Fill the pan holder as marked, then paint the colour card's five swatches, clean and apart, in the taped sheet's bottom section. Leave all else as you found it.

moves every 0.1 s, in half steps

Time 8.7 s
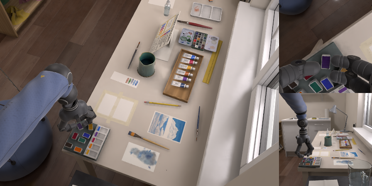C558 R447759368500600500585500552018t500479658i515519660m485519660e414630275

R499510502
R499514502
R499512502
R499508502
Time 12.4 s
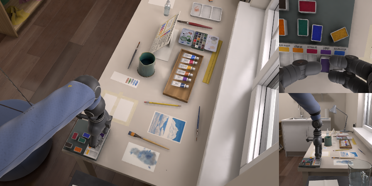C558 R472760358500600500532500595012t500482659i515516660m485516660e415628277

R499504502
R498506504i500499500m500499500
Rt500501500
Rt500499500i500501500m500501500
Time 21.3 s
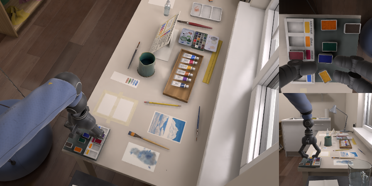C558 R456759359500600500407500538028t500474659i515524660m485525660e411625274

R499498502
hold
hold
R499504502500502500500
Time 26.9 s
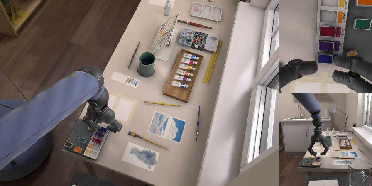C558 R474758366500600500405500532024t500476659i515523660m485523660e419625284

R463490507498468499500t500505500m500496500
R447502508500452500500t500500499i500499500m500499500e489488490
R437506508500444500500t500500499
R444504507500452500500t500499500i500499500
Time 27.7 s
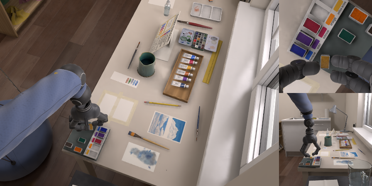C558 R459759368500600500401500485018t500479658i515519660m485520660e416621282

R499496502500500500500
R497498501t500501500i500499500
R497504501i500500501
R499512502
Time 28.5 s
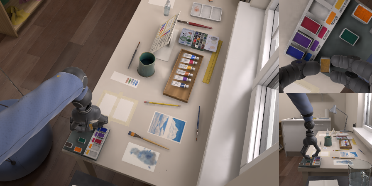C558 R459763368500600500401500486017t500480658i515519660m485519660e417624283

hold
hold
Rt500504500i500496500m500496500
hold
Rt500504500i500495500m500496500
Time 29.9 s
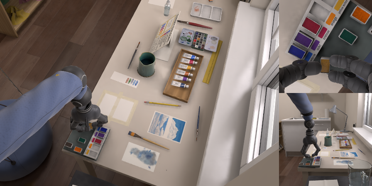C558 R459760368500600500401500486012t500482659i515516660m485516660e416622282

R501472489500524500500
R503484479500544500500
R506494469499564502500e486514473
R506498463499574502500e484520468
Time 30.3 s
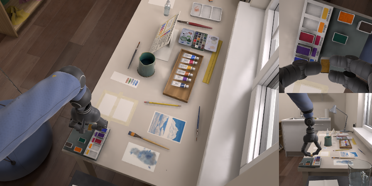C558 R460757363500600500402500518012t500482659i515516660m485516660e413622278

R506498463500578500500e482522467
R505498462500580500500e480520466
R505498462500580500500e481520469
R505498461500580500500e480522468
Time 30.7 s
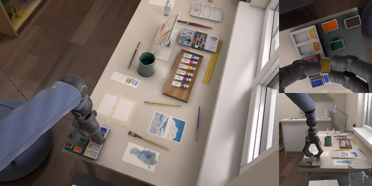C558 R462757355500600501428500569012t500482659i515516660m485516660e409625271

R505498461499578502500e481522469
R505496461499578502500e482522472
R506496463498580499500e481520471
R507498461498580499500e482520474
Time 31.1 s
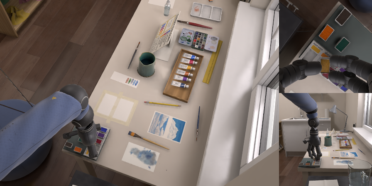C558 R463757346500600500479500598012t500482659i515516660m485516660e404629265

R506498463500578500500e480518473
R504498469500566500500e482518476
R502500477500552500500e488516483
R502508487500532500500
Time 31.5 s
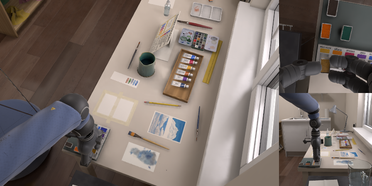C558 R465757339500600500528500596012t500482659i515516660m485516660e401632260

R500516496498512499500
R498512499498504499500
hold
hold
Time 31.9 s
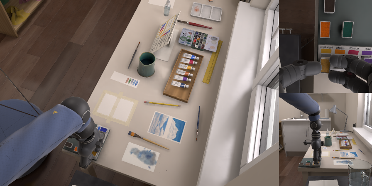C558 R465760338500600500534500594012t500482659i515516660m485516660e401634260

hold
R496498505500498500500
R495500506500496500500
R496502505
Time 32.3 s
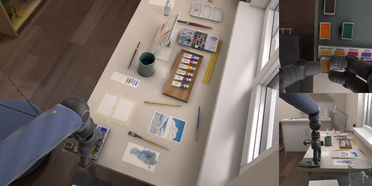C558 R464760338500600500533500594012t500482659i515516660m485516660e401634260

R499502502i500499500m500498499
R499504502
R497506501t500501499m500499499
R497504501t500501500i500499500m500499500
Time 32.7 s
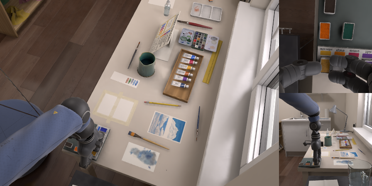C558 R464761338500600500532500595012t500482658i515516660m485516660e402635260

Rt500499500i500501500m500501500
Rt500498500i500502500m500503500
hold
Ri500502500m500502500
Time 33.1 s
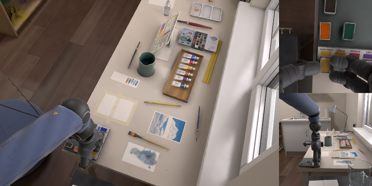C558 R464762338500600500532500595015t500480659i515517660m485518660e402635260

hold
hold
R496484503
R494472504
R484474506
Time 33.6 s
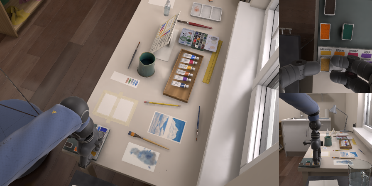C558 R464759338500600500532500595016t500480658i515519660m485519660e401634260

R469486510500498500500
R448498515e487500490
R433504519500498500500e484502486
R440504518e488506488
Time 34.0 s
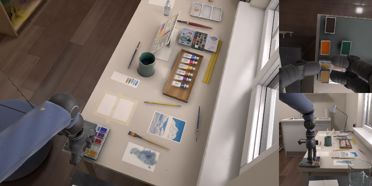C558 R454759341501600500531500595016t500480658i515519660m485519660e398633257

R459502512e493508492
R480500506
hold
hold
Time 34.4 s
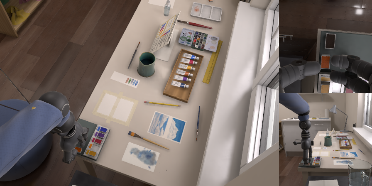C558 R449759342501600500531500595016t500480658i515519660m485519660e397634256

hold
R498504504
R498512504
R499516502
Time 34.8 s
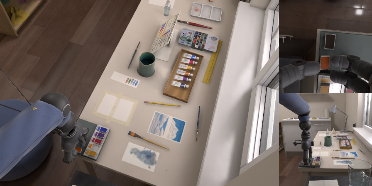C558 R449761343500600500531500595016t500480658i515519660m485519660e397634257

R500512500
R497508501
R497504501
hold
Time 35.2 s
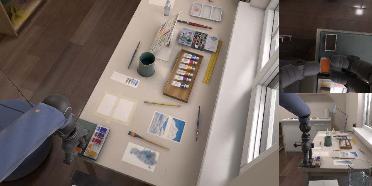C558 R449763342500600500531500595016t500480658i515519660m485519660e398636256

hold
Rt500505500i500495499m500496500
Rm500495500
Rt500505500i500495500
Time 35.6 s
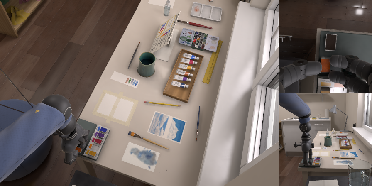C558 R449763342500600500531500595012t500482659i515516660m485517660e398636256

Rt500500499i500499499m500500499
Rt500501498m500499499
hold
Rt500503499i500498500
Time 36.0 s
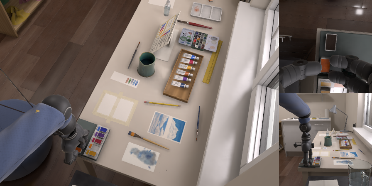C558 R449763342500600500531500595012t500482659i515516660m485517660e398636256

Ri500498500
hold
R498496504
R498484504
R501472503
R510466502
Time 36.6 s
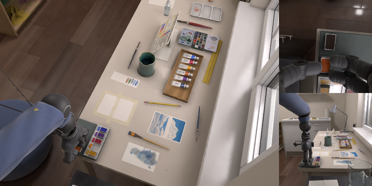C558 R449761342500600500531500595012t500482659i515517661m485517660e397635256

R522470504e503484508
R547482509e520488523
R567494512499502502500e534496531
R569500513500504500500e536504532
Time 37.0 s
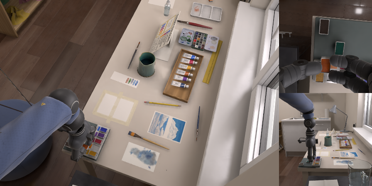C558 R458757344500600500532500595012t500482659i515517661m485517660e401632261

R556502509
R531508506
R512514503
R501510503
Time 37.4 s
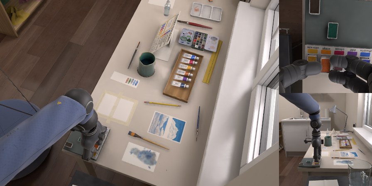C558 R467759345500600500533500594012t500482659i515517661m485517660e406633264

hold
hold
R497498501
R498500499
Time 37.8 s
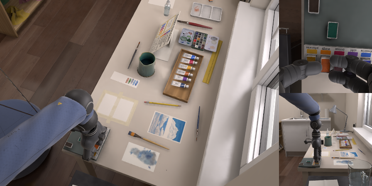C558 R467760345500600500533500595012t500482659i515517661m485517660e406634264

R500502500500502500500
R499502502
R498502504
R496502503t500501499
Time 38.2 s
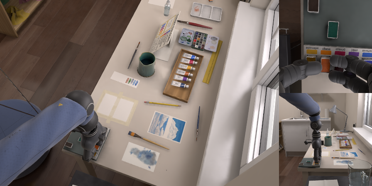C558 R467761345500600500533500594012t500482659i515517661m485517660e406634264

R497500501i500499500m500499500
Rt500499500i500501500m500501500
Rt500498500i500503500m500503500
Rt500497500
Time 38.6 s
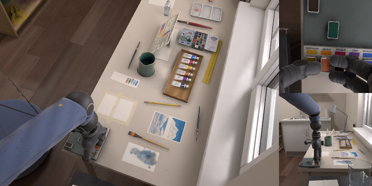C558 R467761344500600500533500594013t500482658i515517660m485517660e406635264

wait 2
Rt500499501
Rt500499501
Ri500502501
hold
R499496502
R498480504
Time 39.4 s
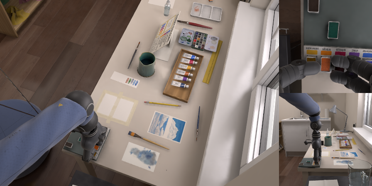C558 R467761344500600500533500594018t500479659i515520661m485519660e406635264

R498460508500498500500
R499454526500490500500i500499500e506474516
R500458551500480500500i500499499e521470534
R502460585498468499500t500500499e540470556
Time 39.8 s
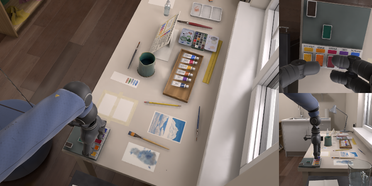C558 R467753350500600501526499596018t500479659i515520661m485519660e407629268

R502460609498458499500e550472572
R502462623500454500500e554470583
R503466625500452500500e555472590
R506472627500452500500e555478595
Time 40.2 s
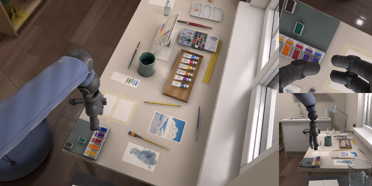C558 R468746374500600500494500600018t500479658i515519660m485519660e419622286

R509480626500454500500e553484598
R512486629502454501500e551486604
R513490628502454501500e547490606
R514494629500454500500e544494609
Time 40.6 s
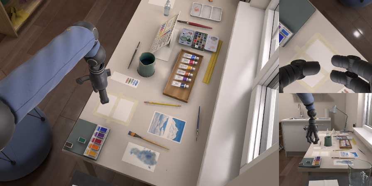C558 R471743401500600500460500592018t500479658i515519660m485519660e430617309

R517496628502454501500e539498614
R522498627503456499500e535502614
R524498627503458499500e528502613
R527502626504458502500e527510617
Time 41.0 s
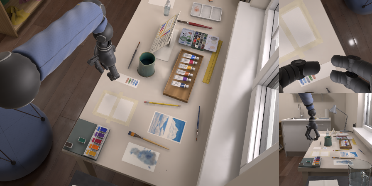C558 R476743428499600500432499574018t500479658i515519660m485519660e437616335

R531504625503456504500e521514619
R534506624504458502500e516516620
R534508624504458502500e510516624
R535512614504462502500e505520620
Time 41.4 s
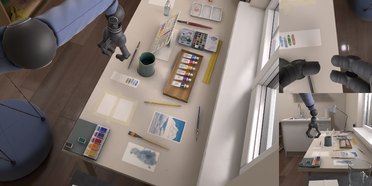C558 R483744455495600501413495548018t500479658i515519660m485519660e441619362

R535520599504466502500e502526612
R539536567504476500500
R541550539503486499500
R533550514501494498500
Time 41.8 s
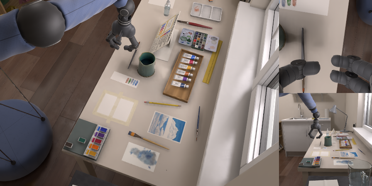C558 R492752471492600502405492531018t500479658i515519660m485519660e442625382

R525538499
R513520495
hold
hold
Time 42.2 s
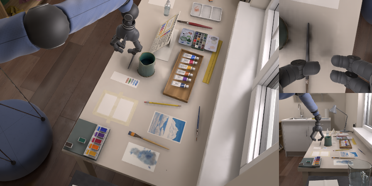C558 R495758471493600502405493530018t500479658i515519660m485519660e443630384

hold
hold
hold
R498498499
R496498498
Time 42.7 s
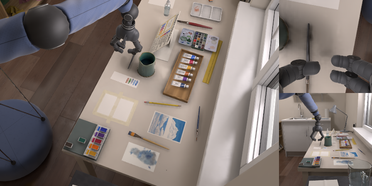C558 R495758471493600502405493530018t500479658i515519660m485519660e443630383

hold
hold
hold
R507506512
R520512523
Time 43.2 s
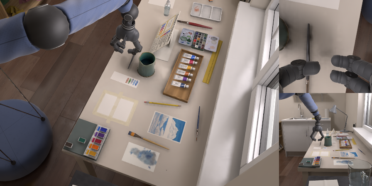C558 R495758471494600502405493530018t500479658i515519660m485519660e443630384

R530514521
R537514511
R535516501
R532518493
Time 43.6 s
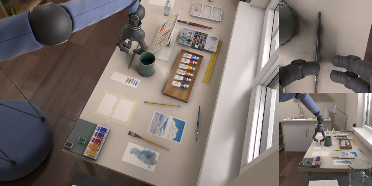C558 R503762474493600502405493530018t500479658i515519660m485519660e443635391

R519518493
R507520499
R500516500
R498514499
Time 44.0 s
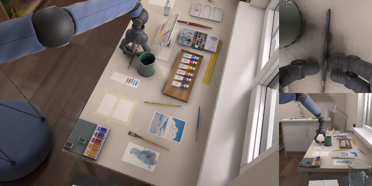C558 R506766473493600502405493530018t500479658i515519660m485519660e443639393

R496508500e506526496
R490502502e507528494
R485500504t500500501e504518495
R480500506e502508496
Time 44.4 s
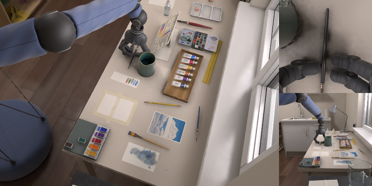C558 R505767473494600502405494530017t500480657i515519660m485519660e444642391

R476500509t500500502e501504498
R477500507e500502500
R477500507
R477502507
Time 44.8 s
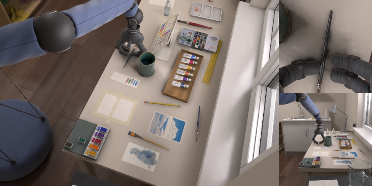C558 R501767475494600502405494530017t500480658i515519660m485519660e444641390

R477502507
R479500508
R485496504
R493492501
